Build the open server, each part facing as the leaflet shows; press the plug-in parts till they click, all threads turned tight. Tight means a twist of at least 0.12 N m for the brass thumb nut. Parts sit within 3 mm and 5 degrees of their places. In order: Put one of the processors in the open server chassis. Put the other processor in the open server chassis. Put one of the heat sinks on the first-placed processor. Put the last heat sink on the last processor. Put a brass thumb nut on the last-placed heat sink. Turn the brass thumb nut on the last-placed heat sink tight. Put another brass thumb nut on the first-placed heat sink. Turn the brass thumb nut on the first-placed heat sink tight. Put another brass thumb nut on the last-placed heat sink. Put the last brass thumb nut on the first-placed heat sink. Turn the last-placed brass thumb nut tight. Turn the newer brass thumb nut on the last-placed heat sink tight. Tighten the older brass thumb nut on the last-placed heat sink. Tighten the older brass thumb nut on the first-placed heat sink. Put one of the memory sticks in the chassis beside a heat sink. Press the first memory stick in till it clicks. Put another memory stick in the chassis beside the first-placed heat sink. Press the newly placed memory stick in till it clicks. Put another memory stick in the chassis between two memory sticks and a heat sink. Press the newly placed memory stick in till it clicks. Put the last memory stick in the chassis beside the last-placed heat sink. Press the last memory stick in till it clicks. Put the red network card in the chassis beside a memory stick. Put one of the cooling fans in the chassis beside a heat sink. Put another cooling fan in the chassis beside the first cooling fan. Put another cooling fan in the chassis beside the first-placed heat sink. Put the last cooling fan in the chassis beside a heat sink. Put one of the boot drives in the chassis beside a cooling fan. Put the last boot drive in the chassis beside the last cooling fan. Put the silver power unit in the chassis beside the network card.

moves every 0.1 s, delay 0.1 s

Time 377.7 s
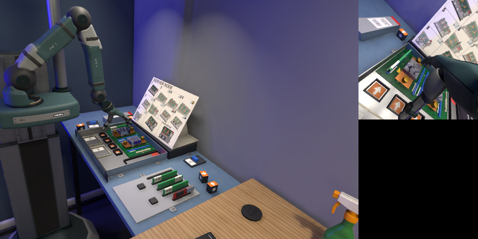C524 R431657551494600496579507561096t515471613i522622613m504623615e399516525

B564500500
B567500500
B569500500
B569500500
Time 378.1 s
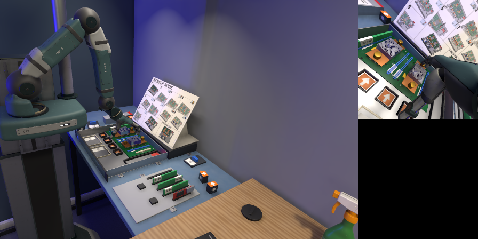C524 R446657531494600496579507561096t515471613i522622613m504623615e416516502

B568500500
B567500500
B563500500
B558500500
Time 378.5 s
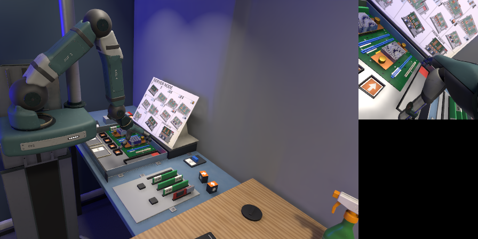C524 R463657508494600496579507561096t515471613i522622613m504623615e432516479

B551500500
B544500500
B536500500
B527500500
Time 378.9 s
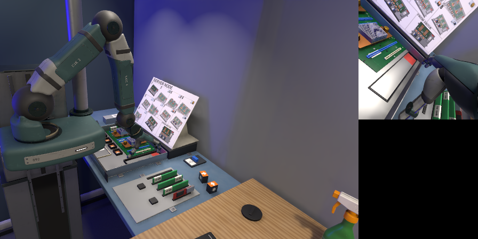C524 R475657492494600496579507561096t515471613i522622613m504623615e444516463

B517500500
hold
hold
hold
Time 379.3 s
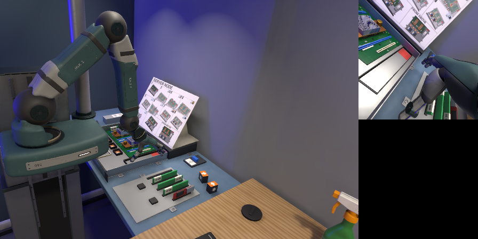C524 R477657489494600496579507561096t515471613i522622613m504623615e447516460

hold
hold
R508502494500501499500
R517505488499502497500
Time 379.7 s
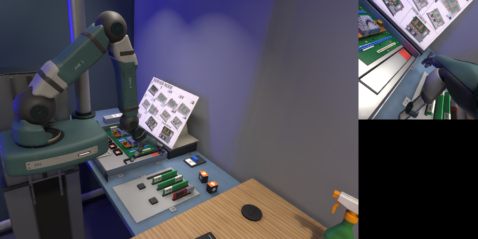C524 R478657488495600496579507561096t515471613i522622613m504623615e447516459

R527507482499502496500
R532508478498502495500
R534508477498503495500
R533508477498503494500
